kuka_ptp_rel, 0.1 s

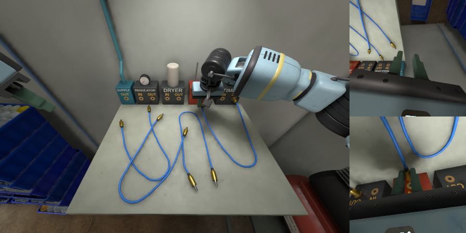R joints 125 26 -89 86 -102 84 -120, 627 -122 45, 30 0 -96, -1 100 0, 14. L joints 152 72 -90 121 -76 95 -146, 440 328 197, 29 -9 -95, 30 95 0, 25. Torso joints 341. Base. Head 0 45. Camera 217 0 383, 70 0 -71, 0 -100 0

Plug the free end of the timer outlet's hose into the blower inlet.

R: PTP_REL {A1 -0.01, A2 -0.25, A3 -0.01, A4 -0.68, A5 -0.02, A6 -0.04, A7 -0.17}
R: GRIP(0.0)
